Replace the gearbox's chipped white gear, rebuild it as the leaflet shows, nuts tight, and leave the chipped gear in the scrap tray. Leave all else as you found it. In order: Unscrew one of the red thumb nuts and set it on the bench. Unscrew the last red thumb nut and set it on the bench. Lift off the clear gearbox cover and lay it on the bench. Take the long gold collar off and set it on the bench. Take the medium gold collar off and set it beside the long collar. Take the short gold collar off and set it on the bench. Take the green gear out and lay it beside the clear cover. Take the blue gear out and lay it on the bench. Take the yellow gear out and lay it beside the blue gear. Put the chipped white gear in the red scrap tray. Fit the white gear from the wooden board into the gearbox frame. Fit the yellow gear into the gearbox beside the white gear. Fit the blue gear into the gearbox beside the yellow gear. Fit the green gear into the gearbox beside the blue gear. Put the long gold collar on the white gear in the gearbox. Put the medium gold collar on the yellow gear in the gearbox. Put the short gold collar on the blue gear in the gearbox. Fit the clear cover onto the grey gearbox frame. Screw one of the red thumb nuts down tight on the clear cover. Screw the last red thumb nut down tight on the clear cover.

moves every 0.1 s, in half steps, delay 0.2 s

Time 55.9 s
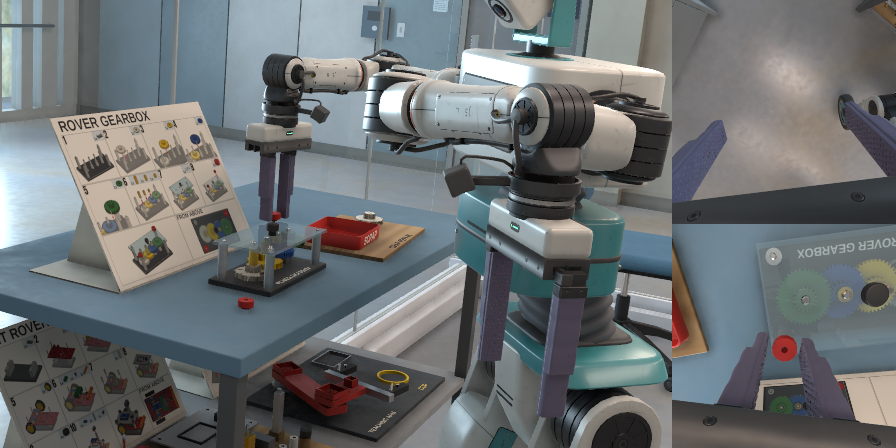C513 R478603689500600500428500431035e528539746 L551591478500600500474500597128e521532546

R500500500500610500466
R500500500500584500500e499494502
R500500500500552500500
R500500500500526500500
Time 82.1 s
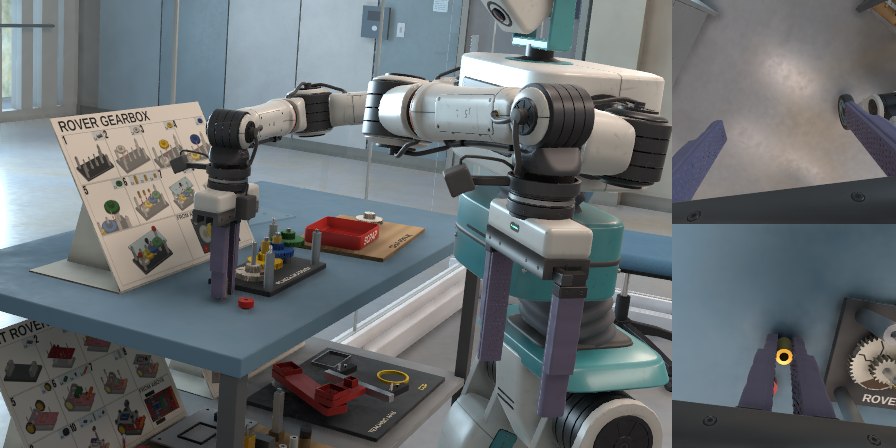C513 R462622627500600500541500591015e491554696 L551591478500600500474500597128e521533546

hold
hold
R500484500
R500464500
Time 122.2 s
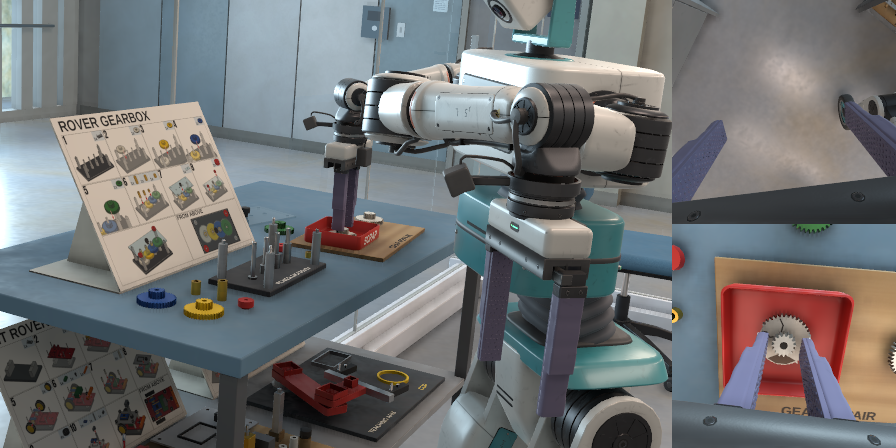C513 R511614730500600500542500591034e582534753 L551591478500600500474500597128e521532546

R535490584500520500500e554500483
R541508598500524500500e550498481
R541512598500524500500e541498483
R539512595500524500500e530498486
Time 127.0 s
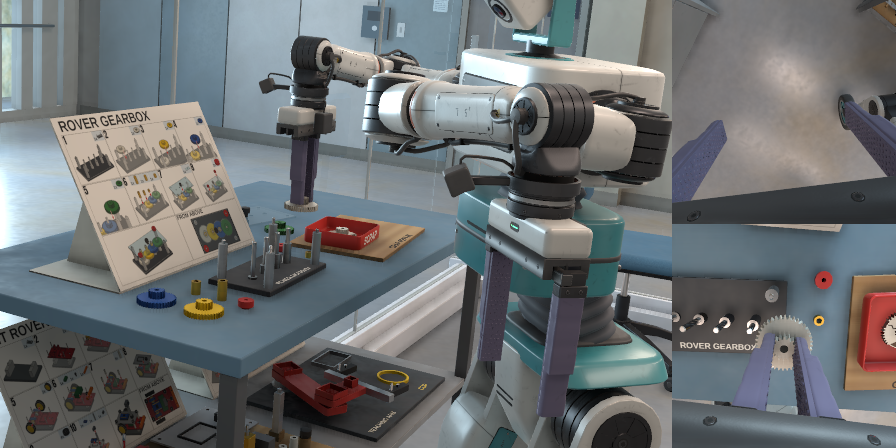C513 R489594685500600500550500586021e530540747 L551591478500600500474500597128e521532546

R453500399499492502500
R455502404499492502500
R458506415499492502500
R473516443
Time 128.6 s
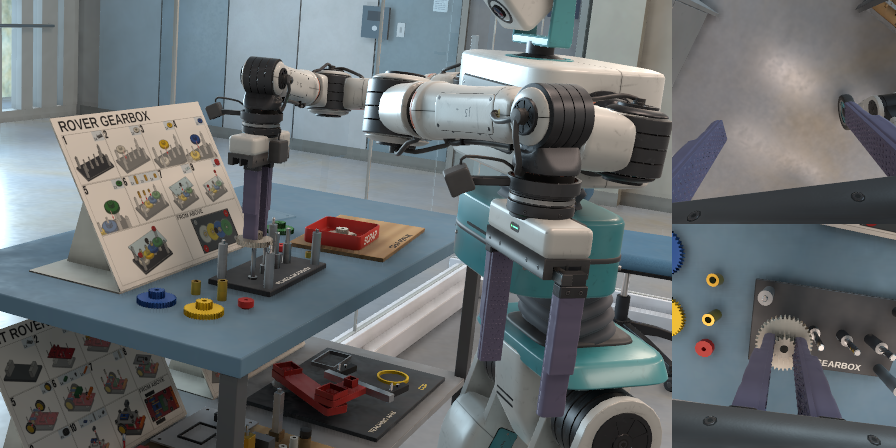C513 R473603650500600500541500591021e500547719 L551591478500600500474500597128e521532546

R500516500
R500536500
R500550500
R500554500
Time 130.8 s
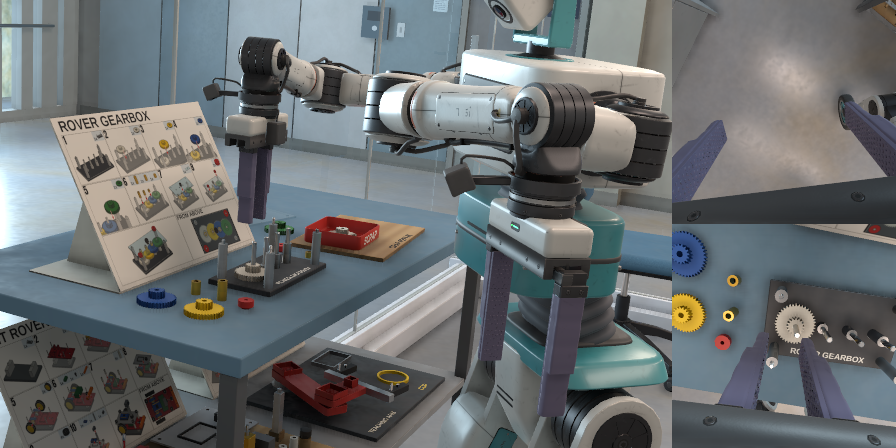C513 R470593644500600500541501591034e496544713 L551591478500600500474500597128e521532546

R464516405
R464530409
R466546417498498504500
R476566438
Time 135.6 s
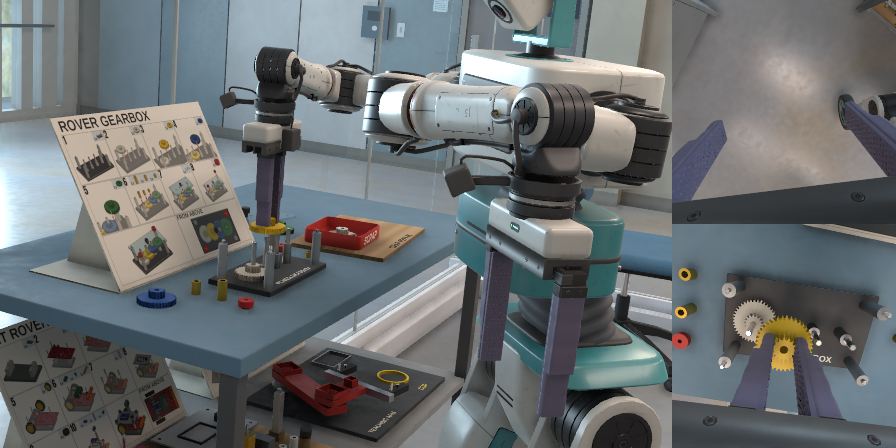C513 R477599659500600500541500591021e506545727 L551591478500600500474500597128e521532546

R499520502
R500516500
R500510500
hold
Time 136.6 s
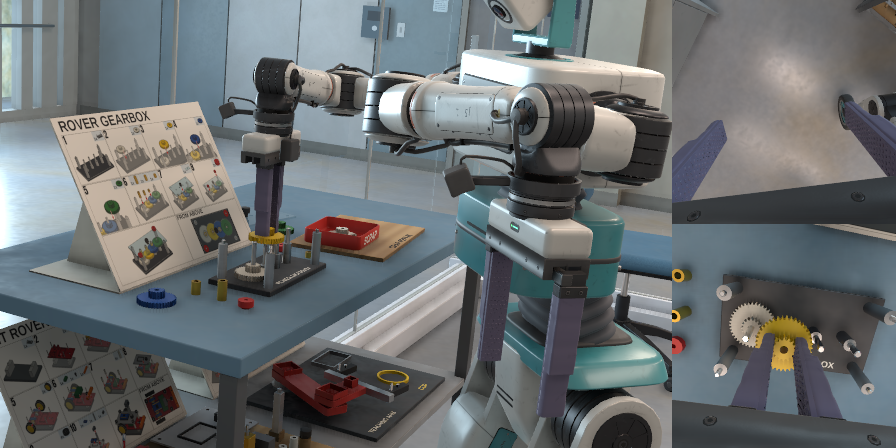C513 R477603659500600500541500591021e506547728 L551591478500600500474500597128e521532546

R500546500e504508502
R500538500
R500524500499502502513
R500510500
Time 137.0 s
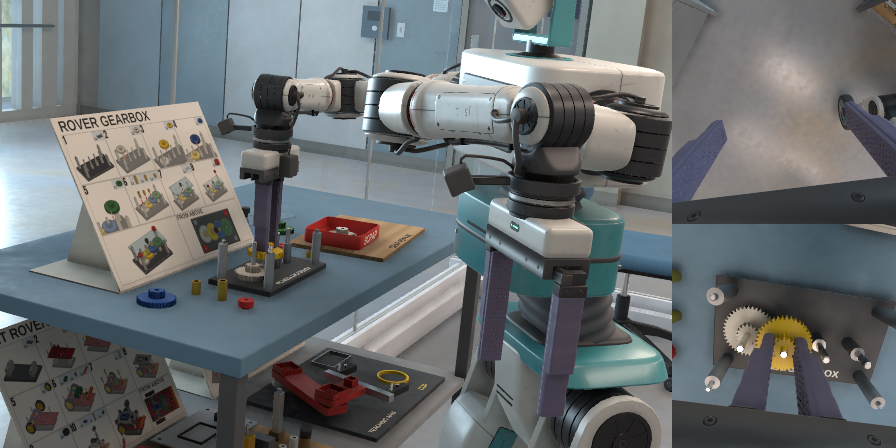C513 R477611659500600500541500591021e507549728 L551591478500600500474500597128e521532546

R500502500500500500500
hold
hold
R500500500
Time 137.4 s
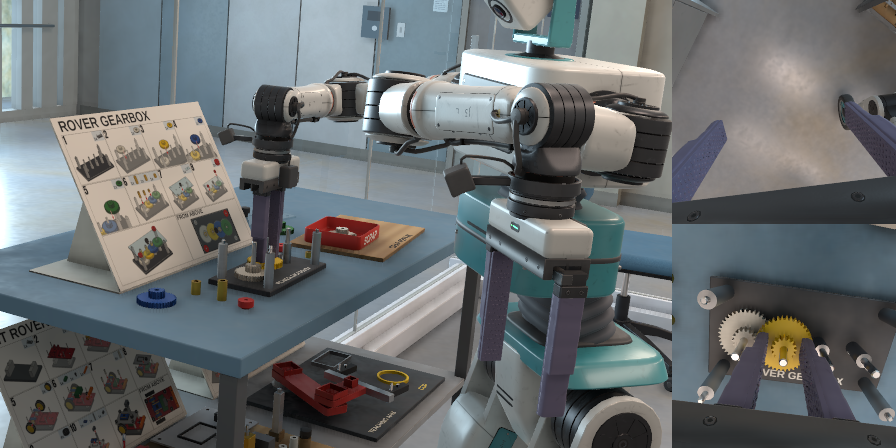C513 R477614659500600500542500591034e507550728 L551591478500600500474500597128e521532546

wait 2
R500482500
R500458500
R500430500
R497412496
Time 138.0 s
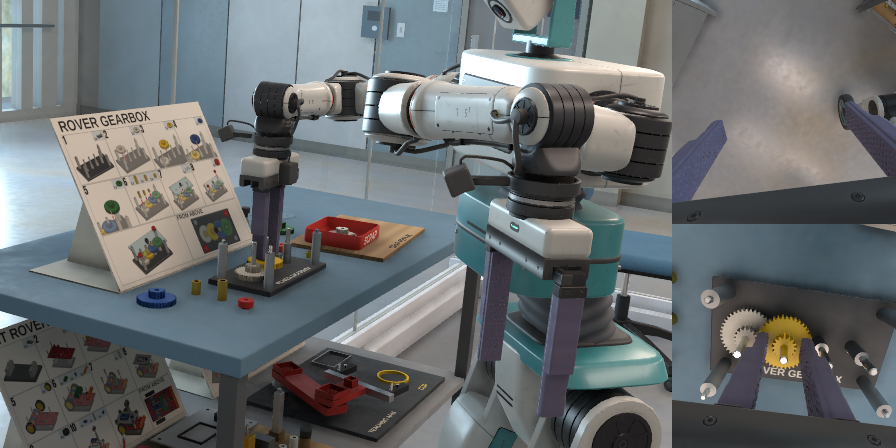C513 R477612659500600500542500591034e507549728 L551591478500600500474500597128e521532546

R482422479
R460448459
R443480441
R431500428
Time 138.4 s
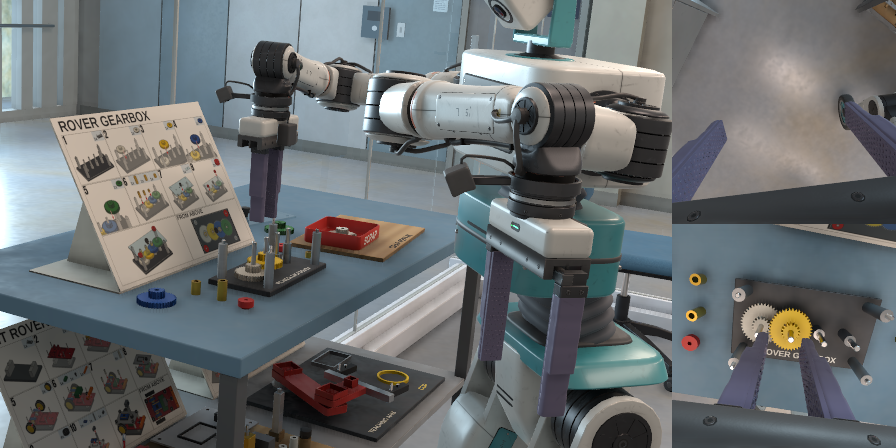C513 R474595656500600500542501591034e504544725 L551591478500600500474500597128e521532546

R427508424500498500500
R427510424
R425510423
R425512423
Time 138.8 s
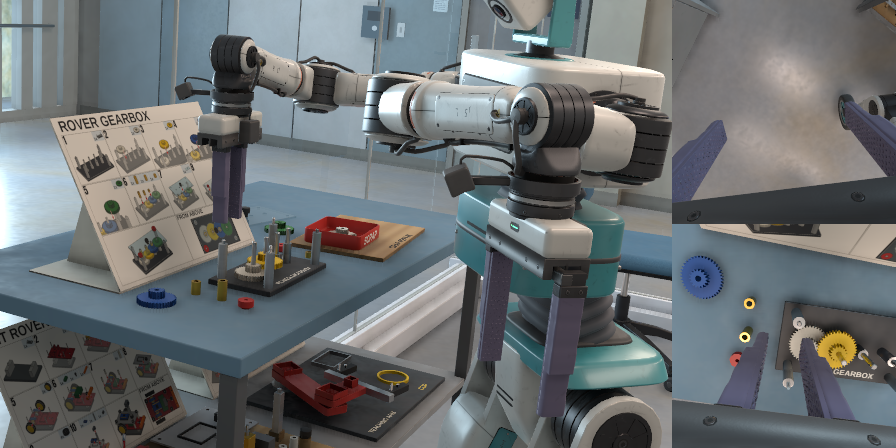C513 R459594641501600500541499591034e494543708 L551591478500600500474500597128e521532546

R428524426500498504500
R433540434
R449562451
R465574468
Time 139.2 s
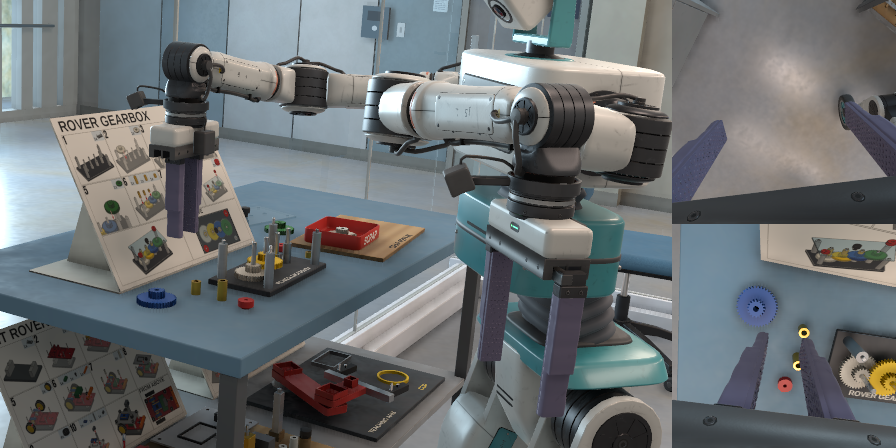C513 R444598624501600500540499592034e488542686 L551591478500600500474500597128e521532546

R481564484
R492544494
R496522498
hold
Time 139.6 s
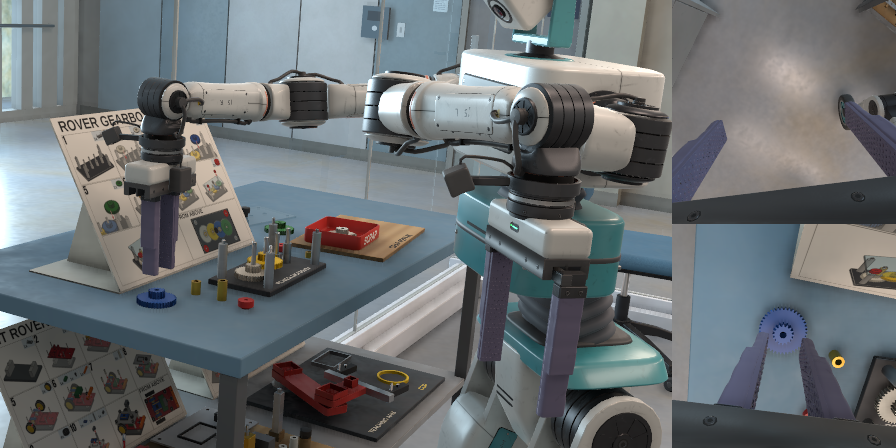C513 R438612618500600500540500592034e488547673 L551591478500600500474500597128e521532546

hold
R499500502
hold
hold
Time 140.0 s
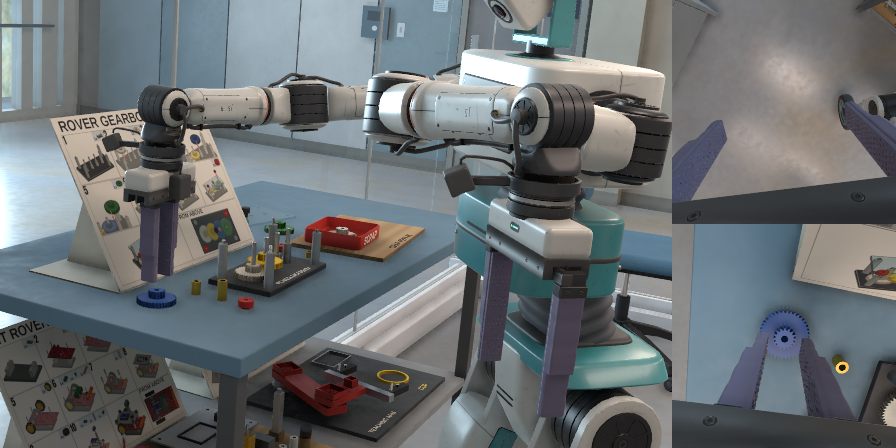C513 R437613617500600500540500592034e488548673 L551591478500600500474500597128e521532546

R500518500
R500534500
R500536500
R500528500
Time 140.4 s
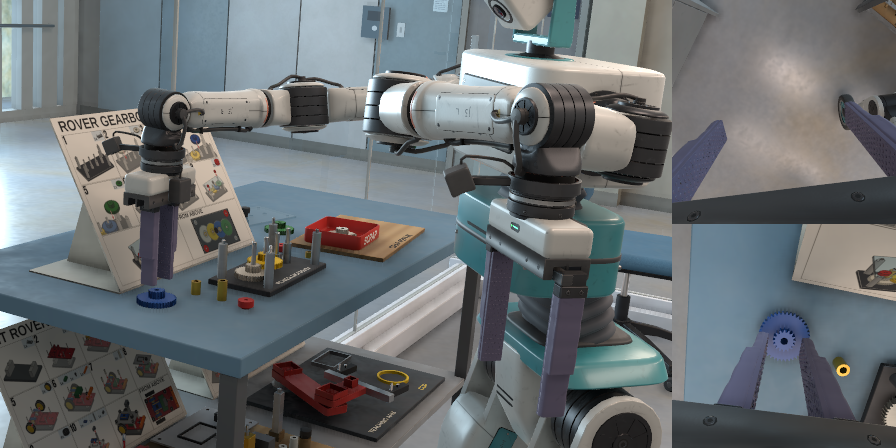C513 R437616618500600500540500592034e488549673 L551591478500600500474500597128e521532546

R500516500
hold
hold
R500500500500500500466
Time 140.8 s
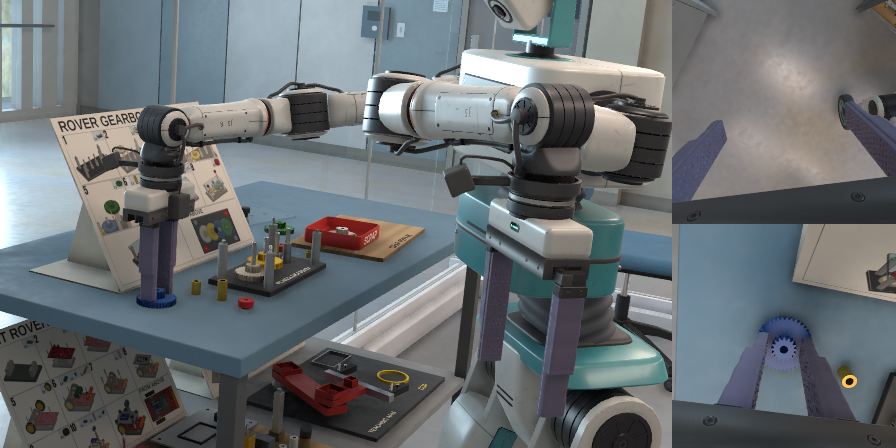C513 R437621618500600500540500592034e489552672 L551591478500600500474500597128e521532546

hold
hold
hold
hold
hold
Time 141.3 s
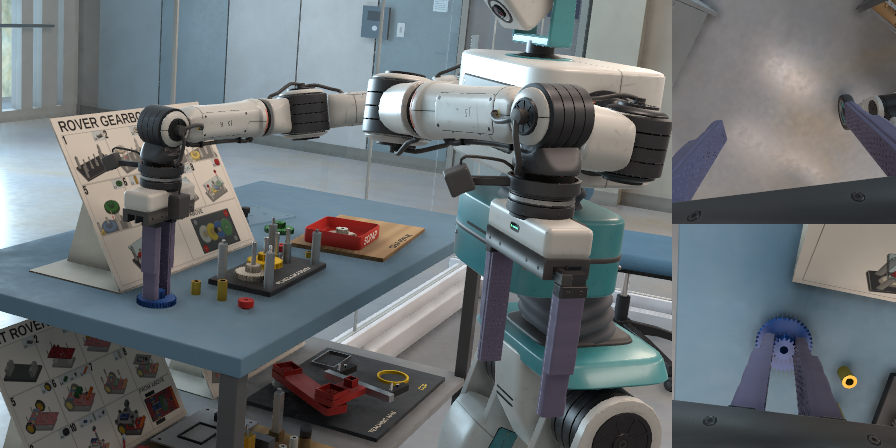C513 R437621618500600500540500592021e489552672 L551591478500600500474500597128e521532546

R500482500
R502460501
R507432508
R516414517
R528412533
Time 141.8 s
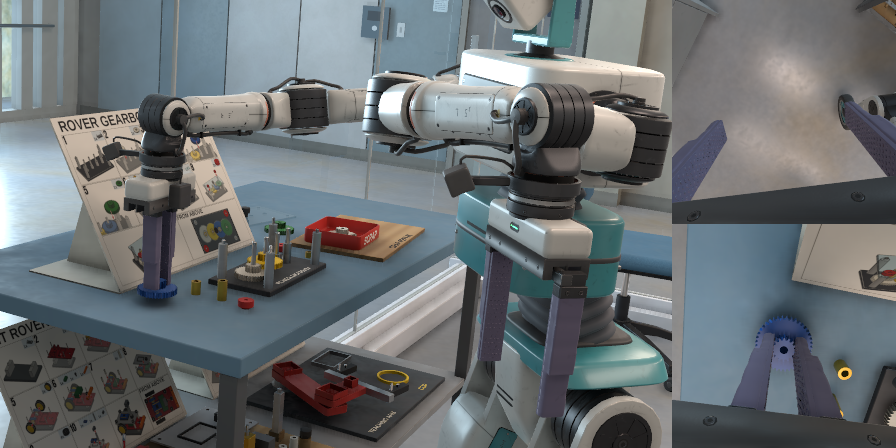C513 R438615618499600500540500592021e489550673 L551591478500600500474500597128e521532546

R542424549
R555448563
R564468572
R568486578
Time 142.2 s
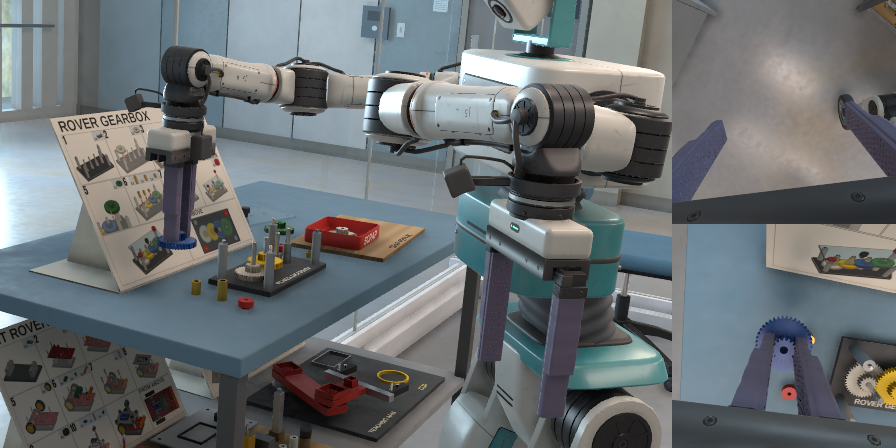C513 R445597626498600500540501592021e488543685 L551591478500600500474500597128e521532546

R569496579
R569500579500502496500
R571502580
R571502580
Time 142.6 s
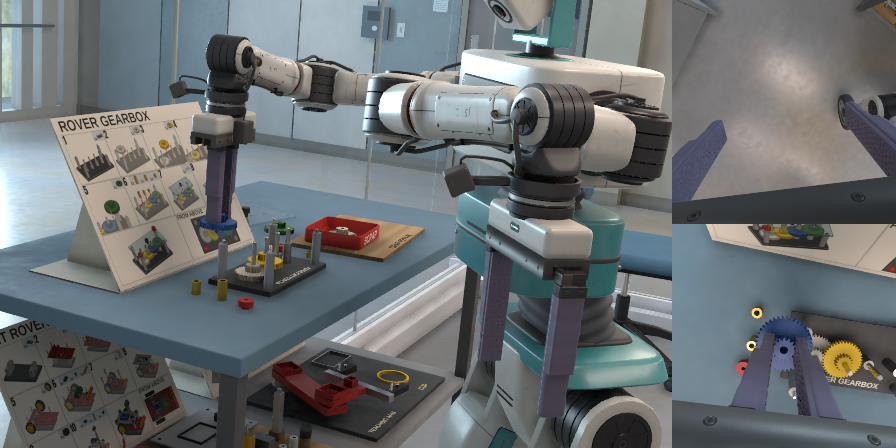C513 R459594643498600500540501591021e493543706 L551591478500600500474500597128e521532546

R569502579
R565506574
R558510566
R537520542
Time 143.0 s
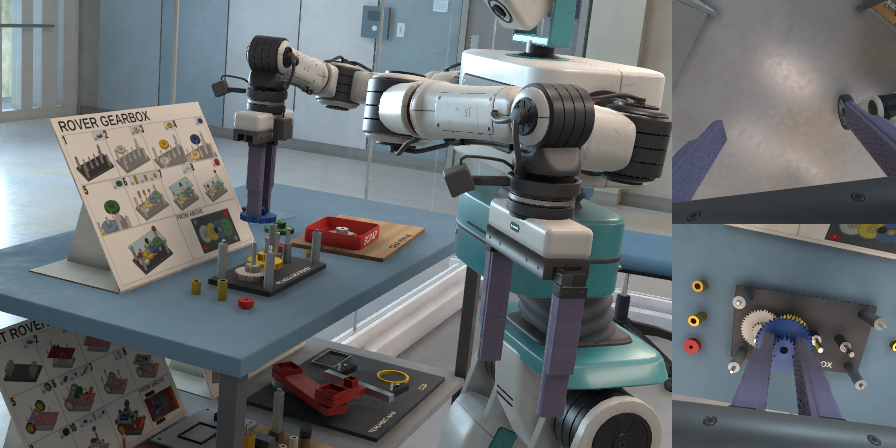C513 R475594661499600500541501591021e504543726 L551591478500600500474500597128e521532546

R516524517
R504518505
hold
hold
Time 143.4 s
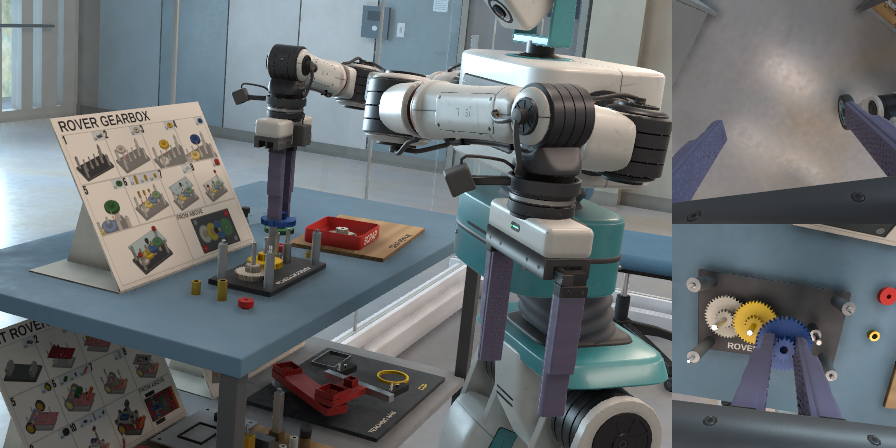C513 R481598669500600500541500591021e513544735 L551591478500600500474500597128e521532546

hold
R500508500
R497518501500502500500
R497520501
R500516500
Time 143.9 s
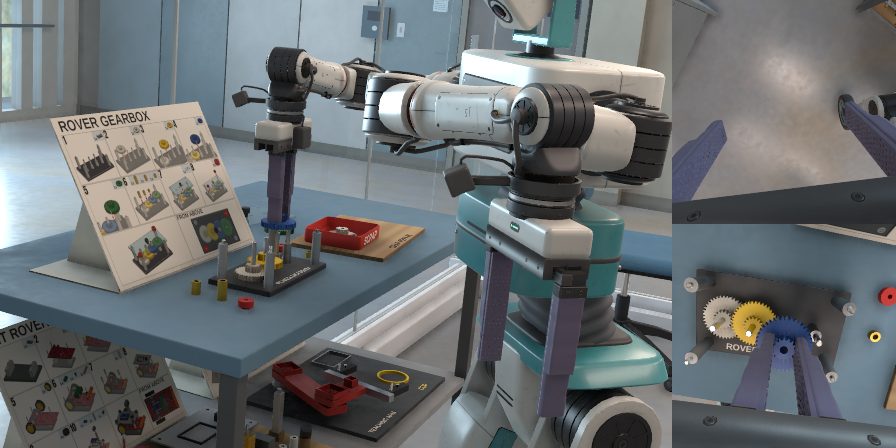C513 R481599669500600500541500591021e514544735 L551591478500600500474500597128e521532546

R500510500
hold
hold
hold
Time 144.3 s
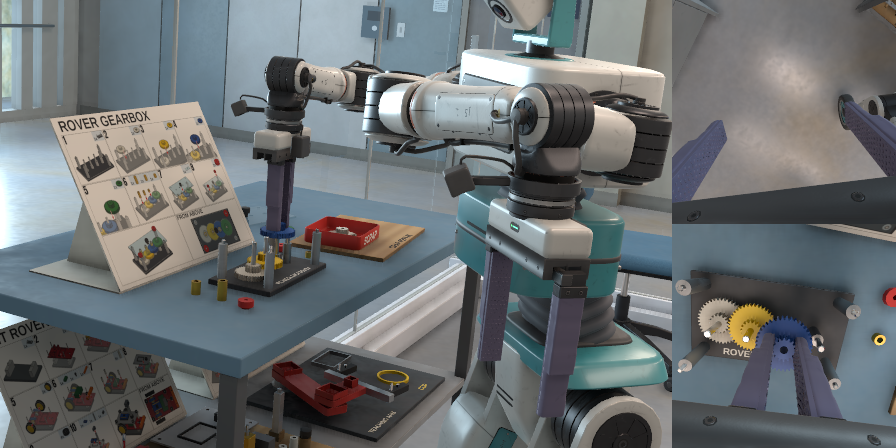C513 R481603669500600500542500591021e514545736 L551591478500600500474500597128e521532546

R500518500
R500538500
R500542500
R500534500500500500513
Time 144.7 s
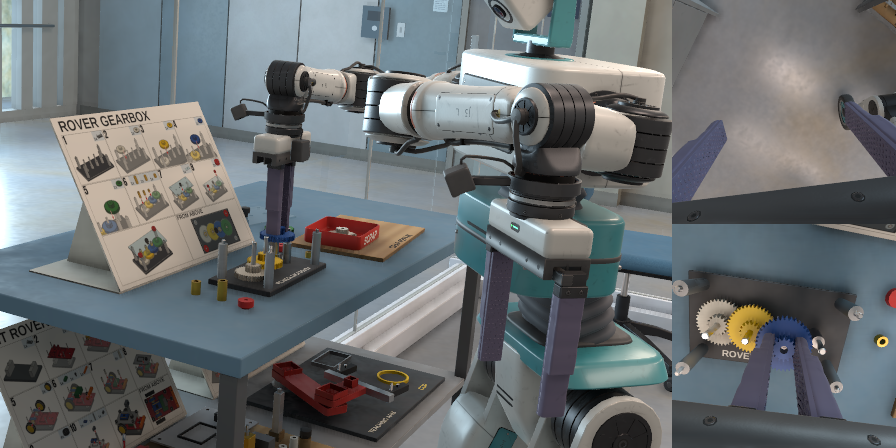C513 R481606669500600500542500591021e514546736 L551591478500600500474500597128e521532546

R500518500
hold
hold
hold
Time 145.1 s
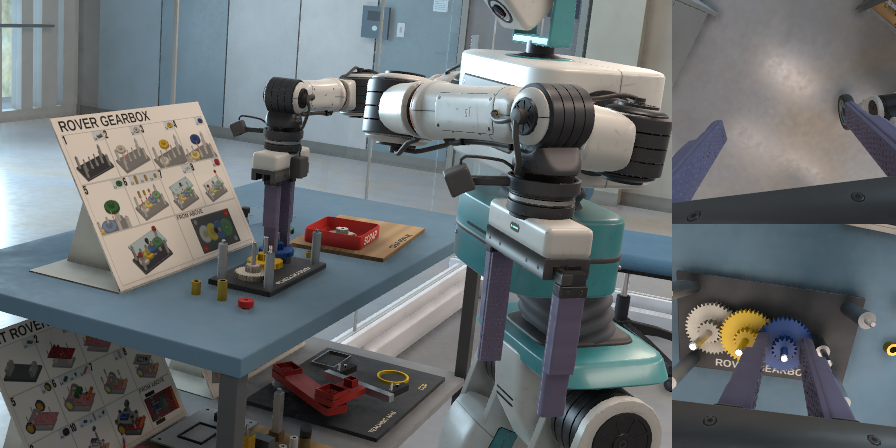C513 R481612669500600500542500591034e515548736 L551591478500600500474500597128e521532546

hold
R500490500
R500476500
R500454500
R500434504e497476501
R501420521e508468511
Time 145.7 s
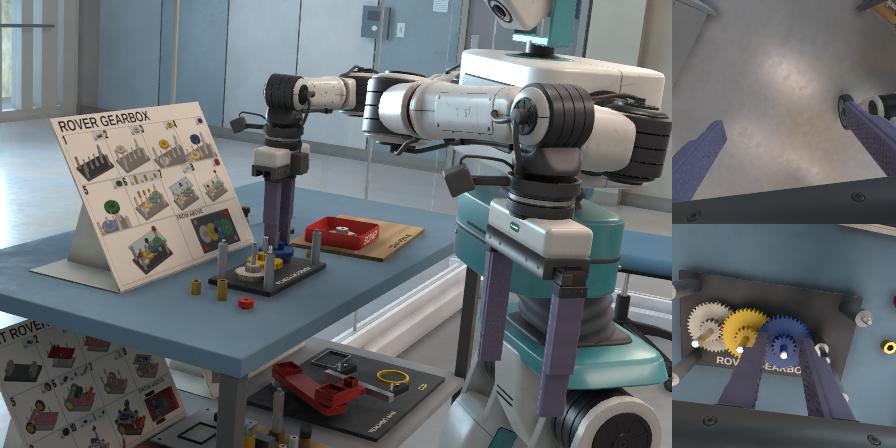C513 R481609669500600500542500591034e515547736 L551591478500600500474500597128e521532546

R499418545
R497444575500502500500
R498476600500504500500
R498494612
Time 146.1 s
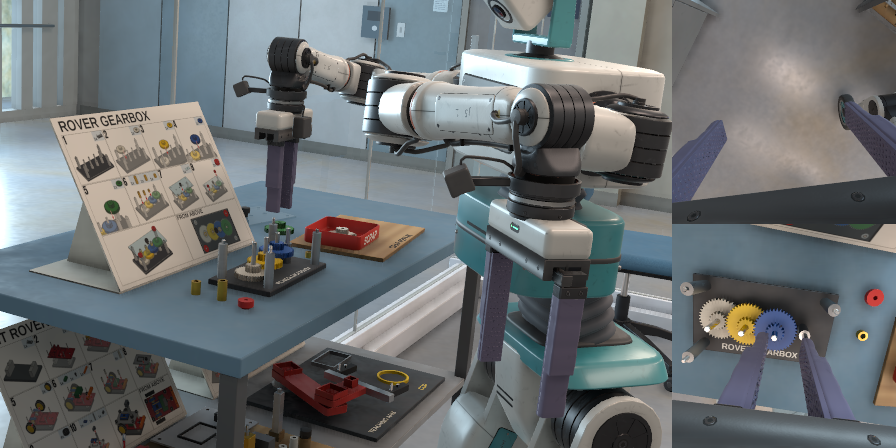C513 R481593674500600500542500591034e517541738 L551591478500600500474500597128e521532546

R498500612501504498500
R498500612
R498500612502504501500
R498500612
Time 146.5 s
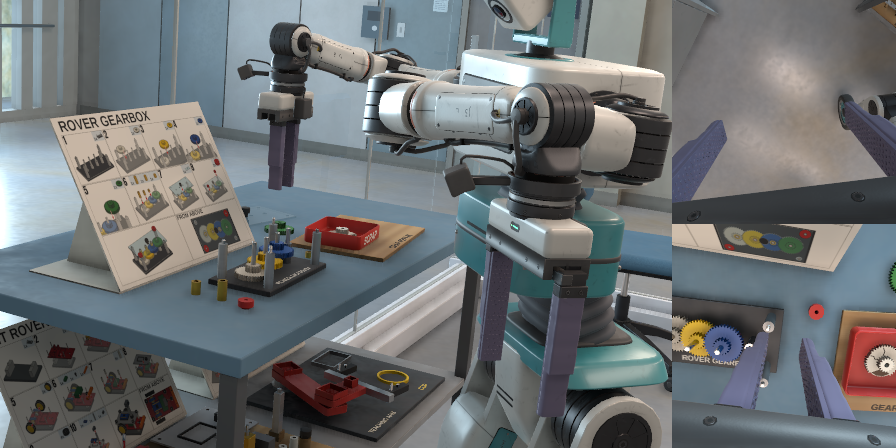C513 R480589697500600499544501590034e533539748 L551591478500600500474500597128e521532546

R498500612502504501500
R498502612
R497510609503502499500
R496534599503504499500
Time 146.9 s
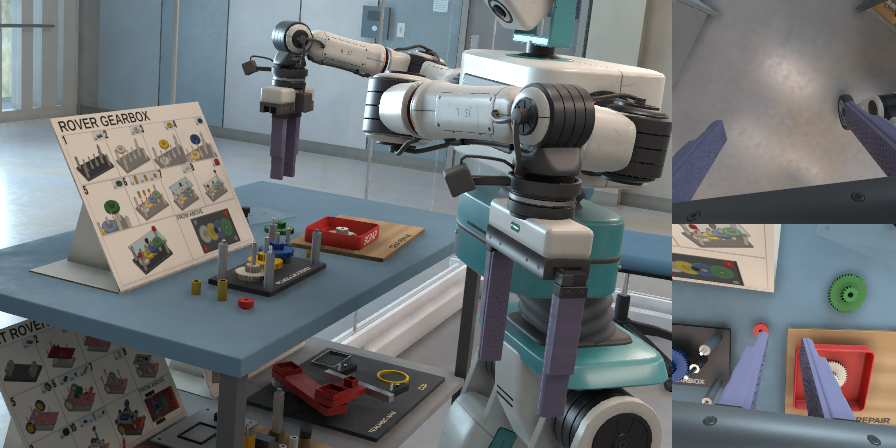C513 R480589722500600499547501588034e547536753 L551591478500600500474500597128e521532546

R498560582502504501500
R498584551
R500592522502502501500e501508503
R498574504
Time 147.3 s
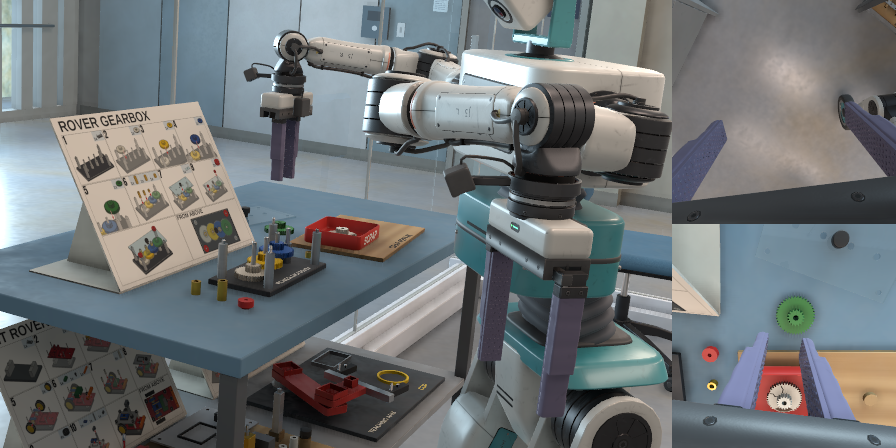C513 R479597744500600499549500587034e553535754 L551591478500600500474500597128e521532546

R498546499
R503522499
hold
R500500500
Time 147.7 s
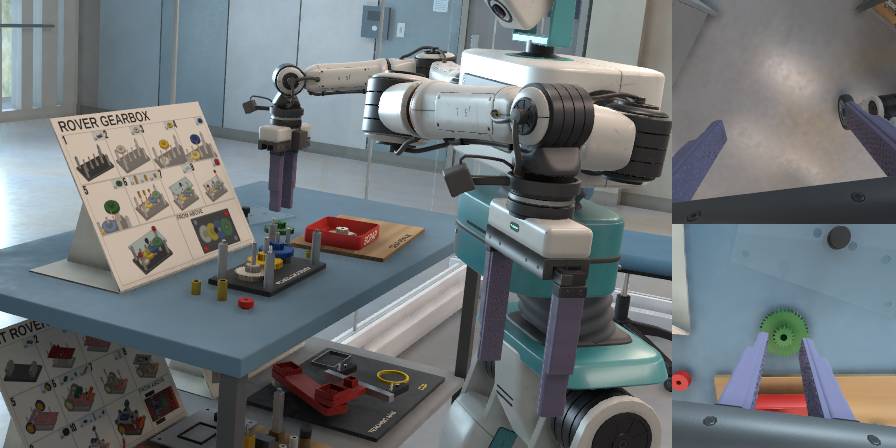C513 R479613747500600500549500587034e553536754 L551591478500600500474500597128e521532546

hold
R498502499500498500500
R498514499500482500500
R498530499500470500500
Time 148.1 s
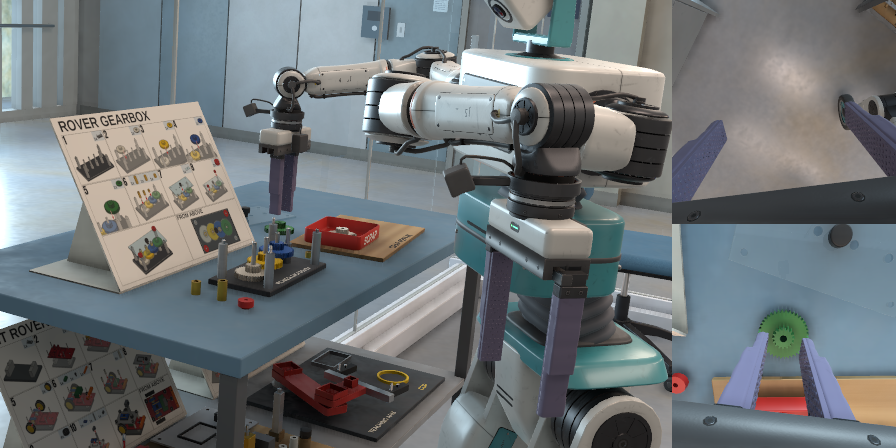C513 R479613747500600500549500587034e553536754 L551591478500600500474500597128e521532546

R500536500500478500500
R500530500500492500466
R500518500
hold
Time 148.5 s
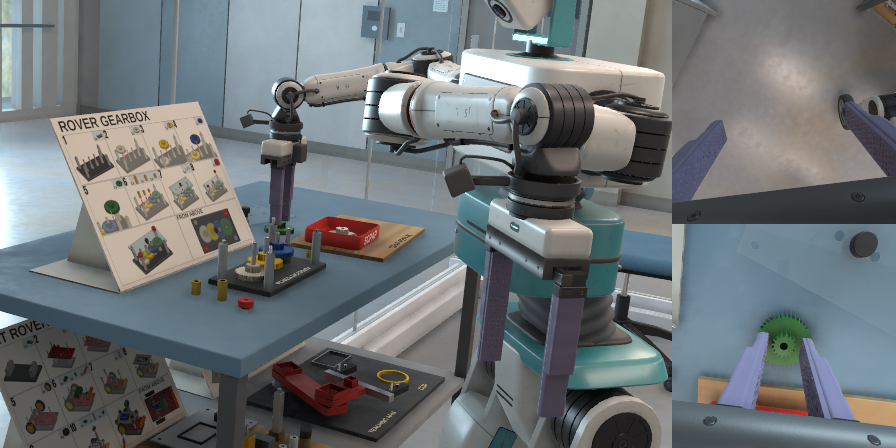C513 R479620747500600500535500594034e552536754 L551591478500600500474500597128e521532546

hold
hold
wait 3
R500482500
R499460497
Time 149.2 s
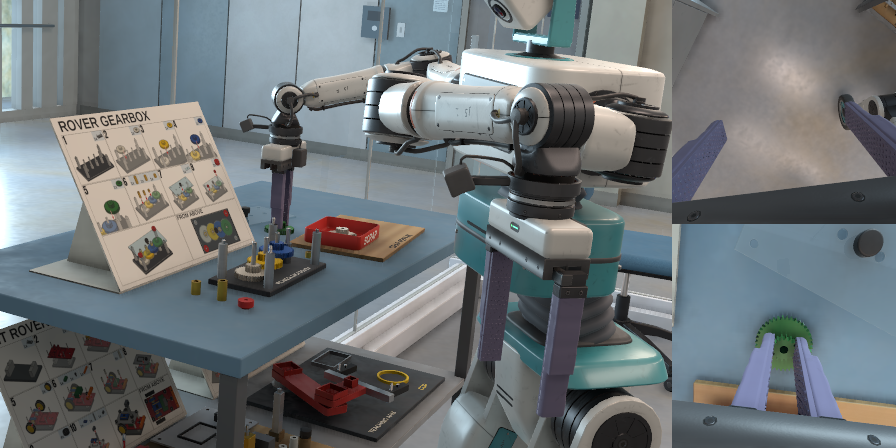C513 R479621747500600500535500594021e551536754 L551591478500600500474500597128e521532546

R502432488
R503412477
R504412457
R507426434498502499500
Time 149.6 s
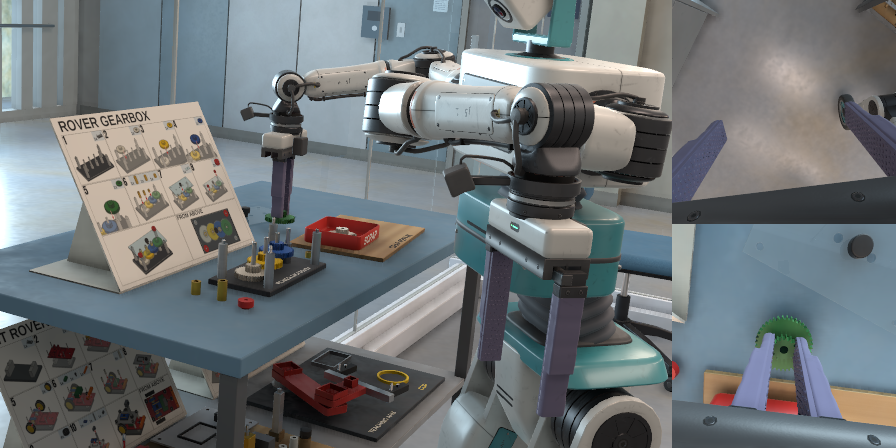C513 R479612745500600500535500594021e553535754 L551591478500600500474500597128e521532546

R509448414
R510470404501504498500
R508486398
R508496394498502499500
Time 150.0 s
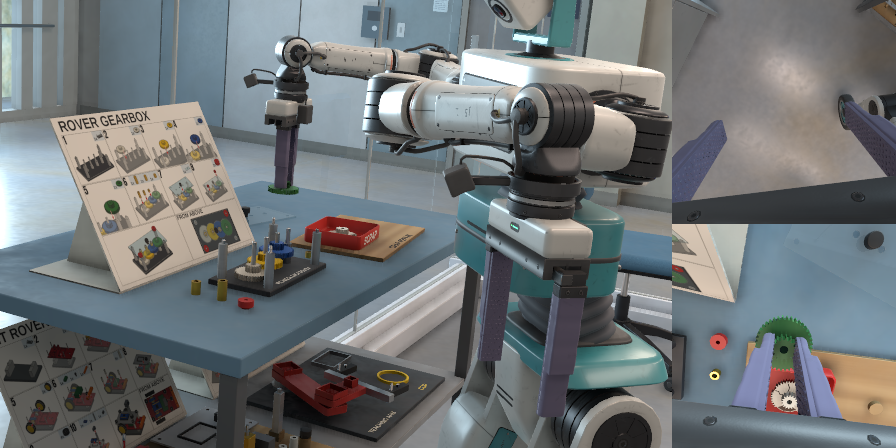C513 R480596732499600500536500593021e552535754 L551591478500600500474500597128e521532546

R510500395
R510502395498504499500
R510502395
R510502395498502499500
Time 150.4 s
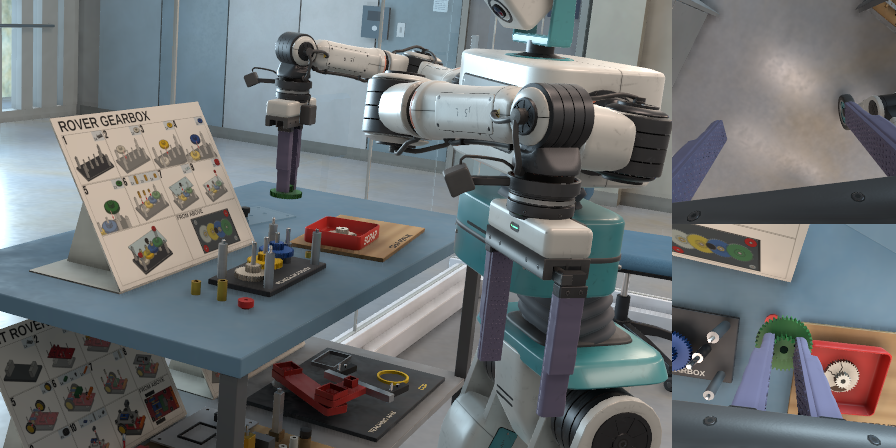C513 R482594709500600501538499592021e543537752 L551591478500600500474500597128e521532546

R509502401498502499500e435508469 Le502500501
R509508414498504499500
R504516444
R502524474
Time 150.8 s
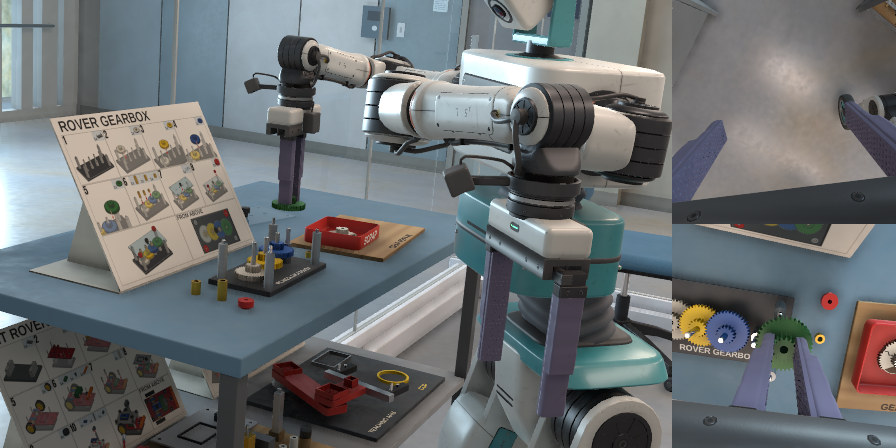C513 R485595686500600501540499592021e528540746 L551591478500600500474500597128e521532546

R501518494
R500506500
hold
hold
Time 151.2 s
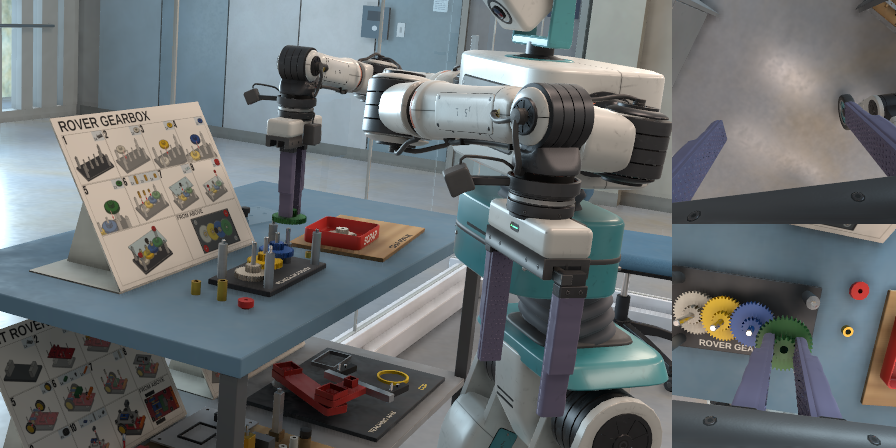C513 R486599678500600500542500591021e523541743 L551591478500600500474500597128e521532546

R500508500
R500518500
R500520500
R500516500
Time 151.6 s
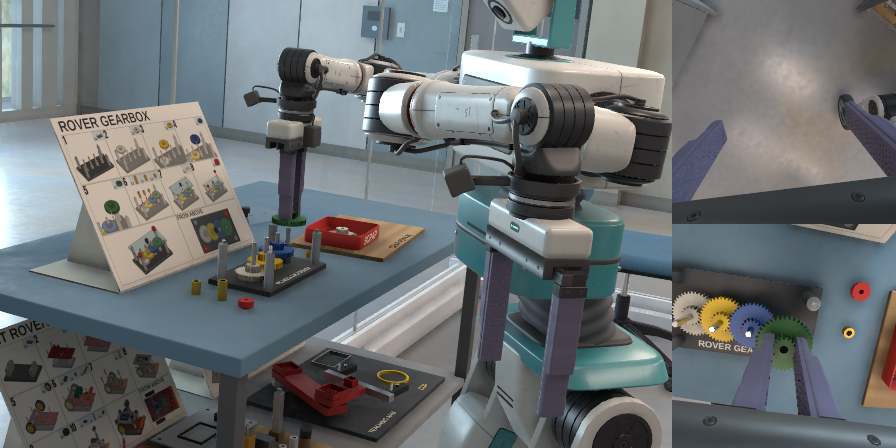C513 R486600678500600500541500591021e523542743 L551591478500600500474500597128e521532546

R500508500499500502500
R500502500
hold
hold
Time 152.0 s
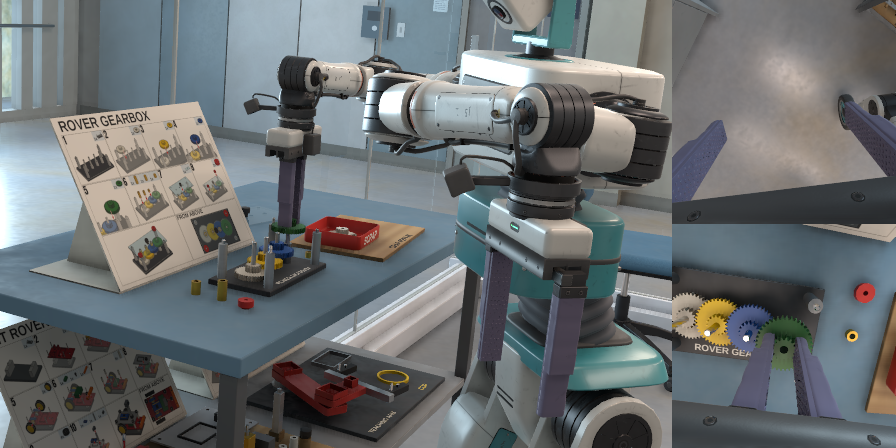C513 R486603678500600500541500591021e523542743 L551591478500600500474500597128e521532546

R500514500
R500528500
R500528500
R500522500500500500513
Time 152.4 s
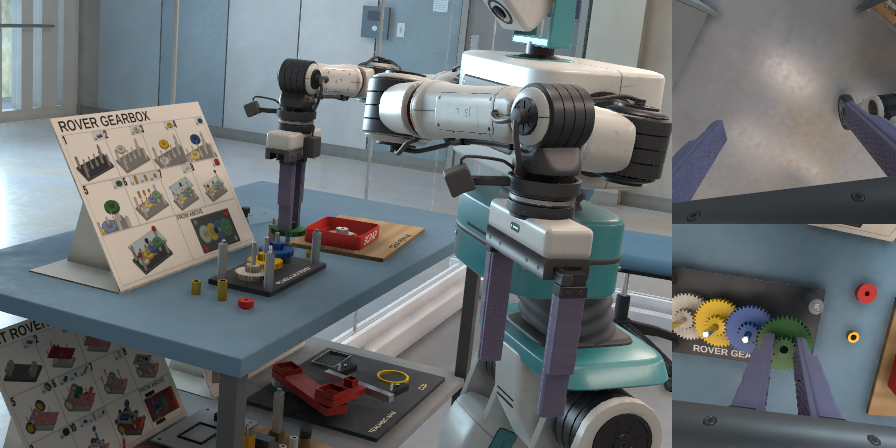C513 R486605678500600500541500591021e524542743 L551591478500600500474500597128e521532546

R500512500
hold
hold
hold
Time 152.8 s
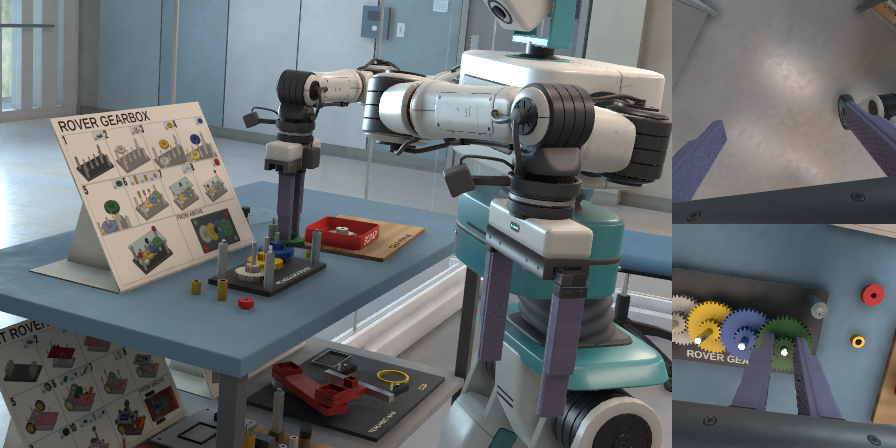C513 R486609678500600500541500591021e524544743 L551591478500600500474500597128e521532546

hold
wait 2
R500492500
R500480500
R500462500
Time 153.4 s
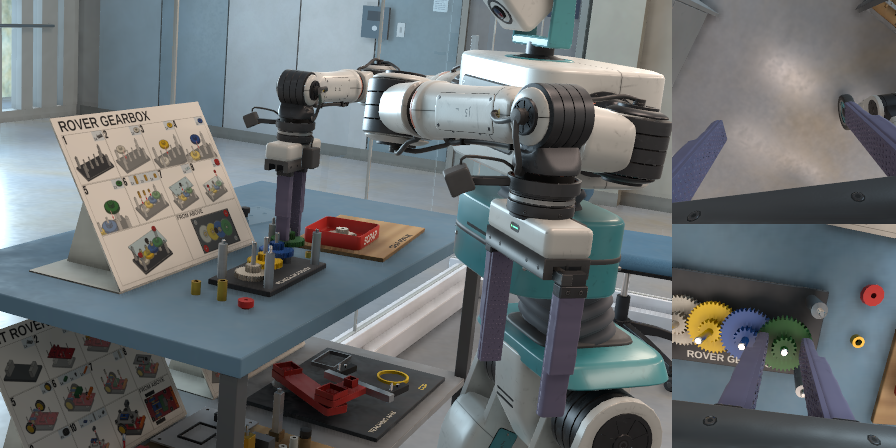C513 R486609678500600500541500591034e524544743 L551591478500600500474500597128e521532546

R497448496500500500494
R488436476
R478436450
R466460426
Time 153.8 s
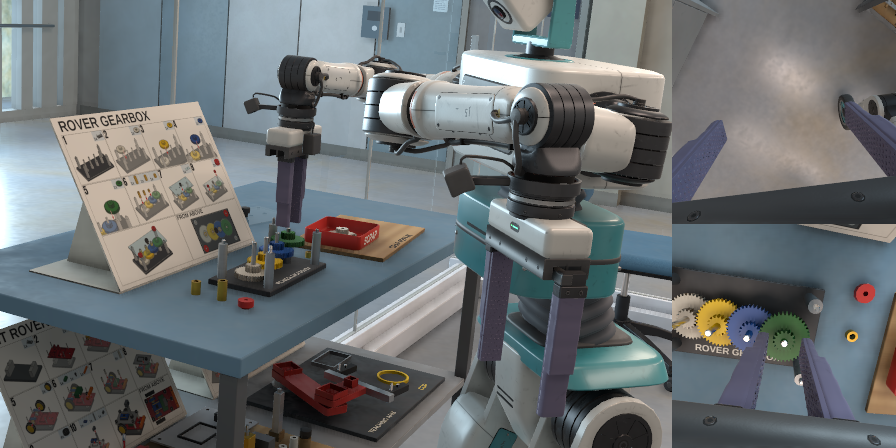C513 R485601678500600500541500591034e523542743 L551591478500600500474500597128e521532546

R458488408
R455500404
R454500402
R454500402
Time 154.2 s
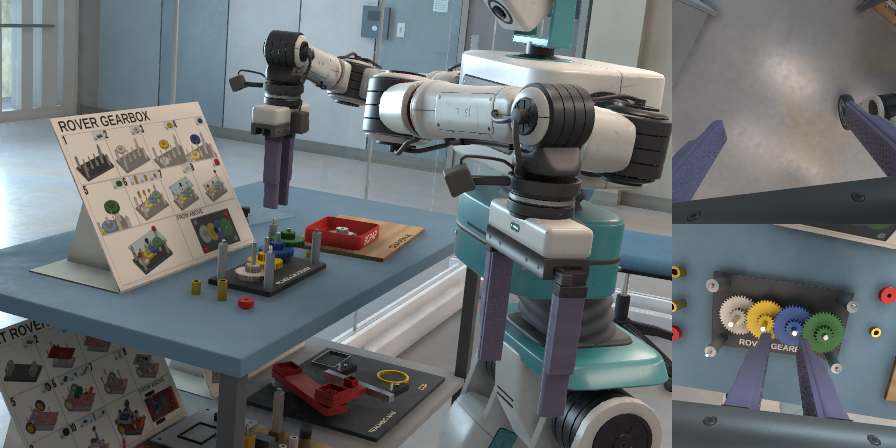C513 R479592663500600500541500591028e508542730 L551591478500600500474500597128e521532546

R455506404
R455522409
R460540416
R471564440
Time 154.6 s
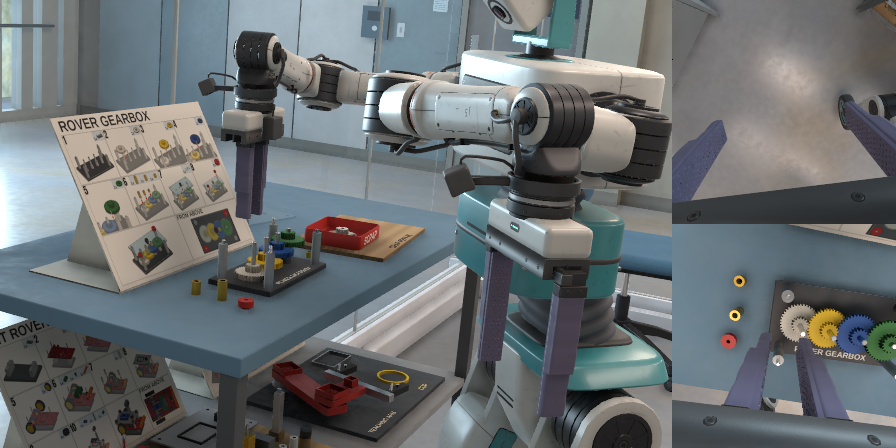C513 R469592641501600500541499591028e494543709 L551591478500600500474500597128e521532546

R482580466
R491568486
R497544496
R500522500
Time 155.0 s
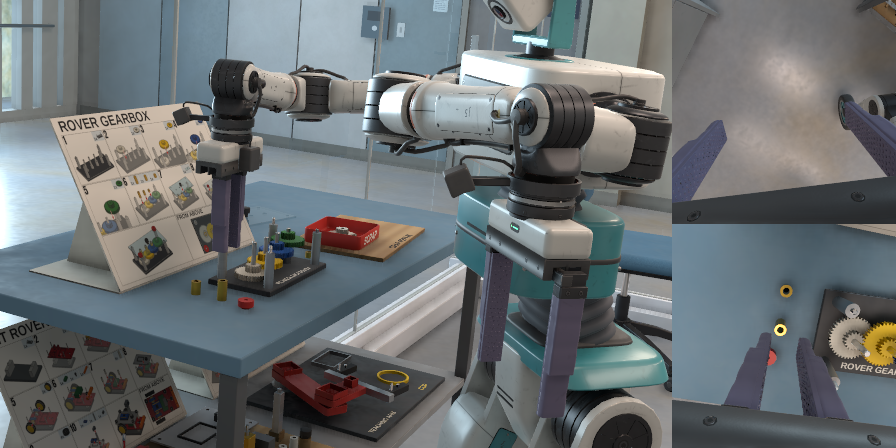C513 R463605627501600501542499591028e490548696 L551591478500600500474500597128e521532546

R499508502
hold
R500500500
R500502500
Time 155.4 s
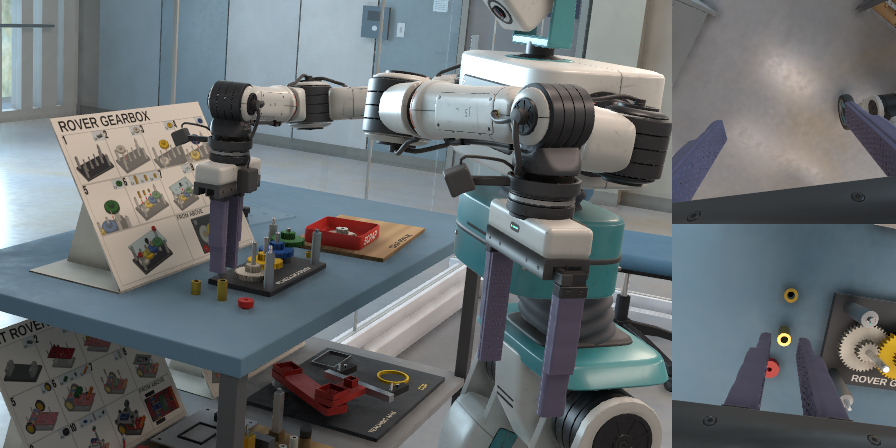C513 R462611627500600500541500591028e491550696 L551591478500600500474500597128e521532546

R500514500
R500528500
R500540500
R500546500
